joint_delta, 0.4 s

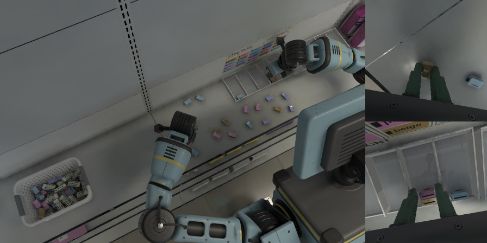R joints 114 29 -76 94 -98 100 -117, 548 -125 1034, 17 0 -99, 2 -100 0, 31. L joints 145 63 -115 112 -76 88 90, 453 336 1030, 1 0 -100, 70 -72 1, 16. Torso joints 428. Base. Camera 177 484 2136, 30 -16 -94, -44 -90 1

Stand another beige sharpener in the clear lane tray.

R521503541538530492466500 L464447569456641481318496 B500500500
